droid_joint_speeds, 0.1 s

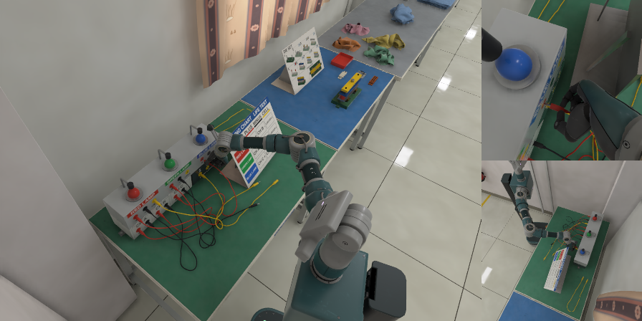R joints 79 69 -94 74 -103 60 -48, 599 -483 127, 54 38 -75, -25 -78 -58, 1, tips 18 35 106, 19 56 108, 6 46 62, -10 43 56, -22 42 51. Torso joints 746. Base. Camera 180 355 1249, 19 -62 -76, -94 -35 5

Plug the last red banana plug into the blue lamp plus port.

[0.00, -0.05, 0.01, -0.08, 0.02, 0.00, -0.04, 1.00, 0.000, 0.000, 0.000, 0.000, 0.000, 0.000, 0.000, 0.000, 0.000, 0.000, 0.000, 0.000, 0.000, 0.000, 0.000, 0.000, 0.000, 0.000, 0.00]
